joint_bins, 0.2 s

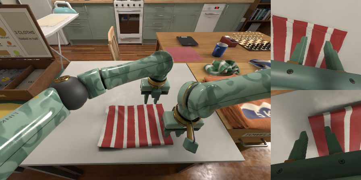R joints 118 40 -114 135 109 -82 114, 383 -137 820, 1 5 -100, -5 100 5, 35. L joints 92 -6 -80 67 114 -122 -63, 537 -71 821, 2 7 -100, 6 -100 -7, 35. Torso joints 197. Base. Head 0 46. Camera 213 0 1230, 70 0 -72, 0 -100 0

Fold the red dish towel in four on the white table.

127 128 128 127 128 128 127 81 128 127 128 126 128 128 127 81 128 128 128 128 128 128
